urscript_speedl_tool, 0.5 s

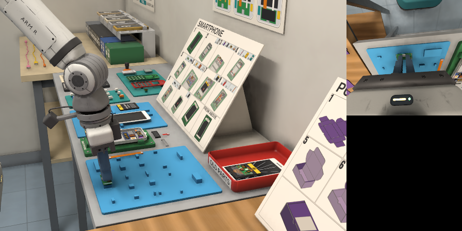R -146 460 833, 11 99 3, -31 0 95, 8. Base. Camera 492, 0 37 93, 100 0 0

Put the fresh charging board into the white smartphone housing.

speedl(in_tool([-0.011, 0.161, -0.061, 0.00, 0.00, 0.00]), a=5)
rq_move(241)
set_base([0.000, 0.000, 0.000])
